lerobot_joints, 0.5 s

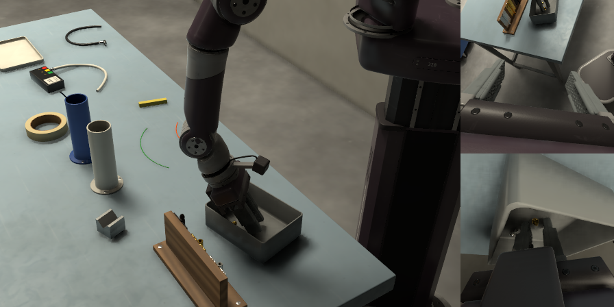R joints 60 68 33 72 27 36 7, 249 -398 23, 2 49 -87, -100 5 0, 20. L joints -7 43 11 102 65 55 -5, 418 -23 282, -18 -72 -67, -71 57 -42, 94. Torso joints 912. Camera 1157 -353 839, -81 -8 -58, -11 99 1
{"right_j1.pos": 60.0, "right_j2.pos": 67.7, "right_j3.pos": 32.9, "right_j4.pos": 72.0, "right_j5.pos": 26.7, "right_j6.pos": 35.6, "right_j7.pos": 7.2, "right_grip.pos": 22, "left_j1.pos": -7.1, "left_j2.pos": 42.9, "left_j3.pos": 11.4, "left_j4.pos": 101.9, "left_j5.pos": 64.7, "left_j6.pos": 54.6, "left_j7.pos": -5.3, "left_grip.pos": 100, "t1.pos": 912.4}

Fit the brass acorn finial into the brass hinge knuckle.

{"right_j1.pos": 60.0, "right_j2.pos": 68.1, "right_j3.pos": 32.9, "right_j4.pos": 71.6, "right_j5.pos": 27.0, "right_j6.pos": 35.5, "right_j7.pos": 6.9, "right_grip.pos": 22, "left_j1.pos": -7.2, "left_j2.pos": 43.0, "left_j3.pos": 11.3, "left_j4.pos": 101.8, "left_j5.pos": 64.7, "left_j6.pos": 54.6, "left_j7.pos": -5.2, "left_grip.pos": 100, "t1.pos": 912.3}
